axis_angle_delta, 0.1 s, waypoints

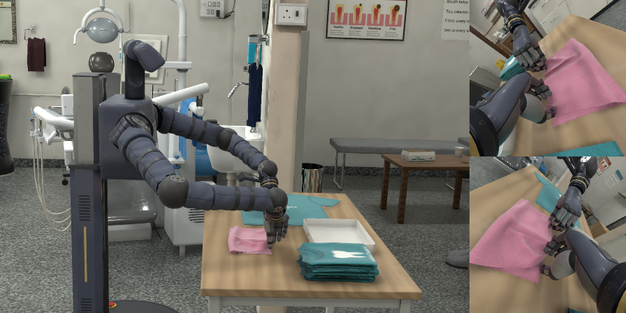R 530 -264 27, 2 14 -99, 11 98 14, 27, tips 15 26 124, 21 68 125, 4 68 126, -12 68 122, -27 70 109. L 533 -113 21, 2 -15 -99, -13 98 -15, 27, tips 15 -26 124, 21 -68 126, 4 -68 125, -12 -69 122, -27 -70 109. Base. Camera 378 -2135 705, 1 98 -21, 100 -1 3

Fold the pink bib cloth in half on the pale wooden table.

right position: 0.6 -0.4 1.6; rotation: 0.47 0.88 0.06 0.2; gripper: 2.7; thumb: 0.1 0.0 0.0; index: 0.0 0.0 0.0; middle: 0.0 0.0 0.0; ring: 0.0 0.0 0.0; little: 0.0 0.0 0.0
left position: 0.0 0.0 -0.1; gripper: 2.8; thumb: 0.0 0.0 0.1; index: 0.0 0.0 0.0; middle: 0.0 0.0 0.0; ring: 0.0 0.0 0.0; little: 0.0 0.0 0.0
base: 0.0 0.0 0.0
